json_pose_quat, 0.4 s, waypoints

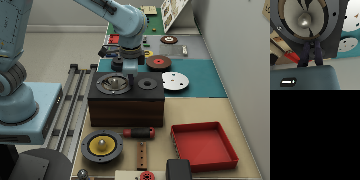R 528 -73 145, 1 0 -100, -2 100 0, 15. Base. Camera 570 -805 641, -3 80 -60, 100 4 -1
{"arm": {"position": [0.528, -0.073, 0.145], "rotation": [0.003, -0.009, 1.000, 0.000], "gripper": 0.015}, "base": [0.000, 0.000, 0.000]}

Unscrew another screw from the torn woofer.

{"arm": {"position": [0.532, -0.076, 0.145], "rotation": [0.003, 0.416, 0.909, -0.001]}}
